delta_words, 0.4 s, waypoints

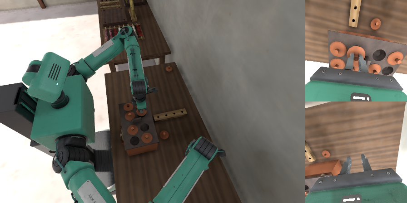R 192 789 183, 0 100 0, 23 0 -97, 32. L -68 813 496, 0 100 0, 23 0 -97, 15. Base. Camera 1788, 0 83 56, 100 0 0

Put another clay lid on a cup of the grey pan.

R right 0 L left 1 down 5 away 1 close 9 B500500500
